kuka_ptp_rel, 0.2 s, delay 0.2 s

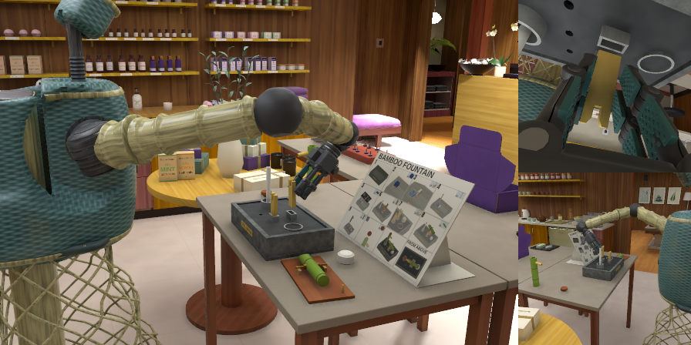R joints 111 44 59 91 134 105 -137, 665 -271 160, -67 3 -74, -3 -100 -1, 29. Torso joints 632. Base. Camera -36 -1578 606, 38 89 -26, 92 -39 0

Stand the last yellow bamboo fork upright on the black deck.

PTP_REL {A1 -0.14, A2 -0.13, A3 -0.07, A4 -0.25, A5 0.11, A6 0.27, A7 -0.09}
GRIP(9.9)
